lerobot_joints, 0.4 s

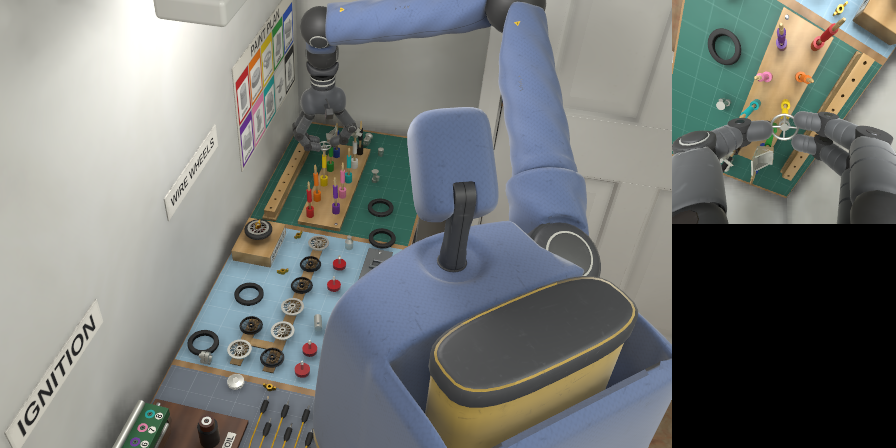R joints 120 28 -125 90 -72 26 78, 847 -206 126, -2 -1 -100, 34 94 -2, 23, tips 0 -25 159, 15 20 160, -15 21 160. Torso joints 559. Base. Camera -551 519 1249, 66 -36 -66, -47 -88 1
{"j1.pos": 120.1, "j2.pos": 27.9, "j3.pos": -124.5, "j4.pos": 90.4, "j5.pos": -71.7, "j6.pos": 26.5, "j7.pos": 78.2, "grip.pos": 15, "thumb_x.pos": 0.0, "thumb_y.pos": -25.0, "thumb_z.pos": 158.9, "index_x.pos": 15.2, "index_y.pos": 20.4, "index_z.pos": 159.9, "middle_x.pos": -15.2, "middle_y.pos": 20.6, "middle_z.pos": 159.8, "t1.pos": 558.7, "forward.pos": 0.0, "left.pos": 0.0, "turn_left.pos": 0.0}

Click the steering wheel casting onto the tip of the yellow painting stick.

{"j1.pos": 119.3, "j2.pos": 28.0, "j3.pos": -124.5, "j4.pos": 90.6, "j5.pos": -71.3, "j6.pos": 25.7, "j7.pos": 78.5, "grip.pos": 14, "thumb_x.pos": 0.0, "thumb_y.pos": -23.9, "thumb_z.pos": 157.8, "index_x.pos": 15.2, "index_y.pos": 19.1, "index_z.pos": 159.3, "middle_x.pos": -15.2, "middle_y.pos": 19.0, "middle_z.pos": 159.3, "t1.pos": 558.8, "forward.pos": 0.0, "left.pos": 0.0, "turn_left.pos": 0.0}
